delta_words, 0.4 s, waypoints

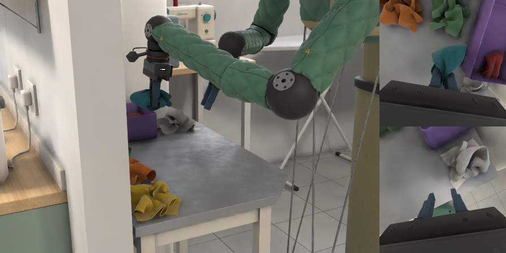R 47 459 1729, -40 91 -8, -19 0 98, 40. L -114 405 1564, -12 99 -5, -37 0 93, 10. Base. Camera 560, 0 30 96, 100 2 0

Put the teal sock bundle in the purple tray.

R down 1 L left 103 down 19 away 113 tipnear 3 ccw 4 tipright 2 close 5 B500500500
